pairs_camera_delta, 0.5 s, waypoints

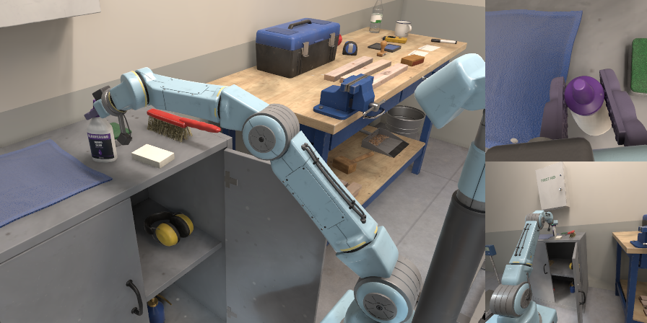R -387 -119 1052, -79 25 55, 42 -44 80, 29. Base. Camera 1467, 1 -86 -50

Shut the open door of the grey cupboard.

position x=+0 y=+0 z=+0 rotation rx=-0.4 ry=+0.1 rz=-0.2 grip=+19 | base forward=+0 left=+0 turn_left=+0.0
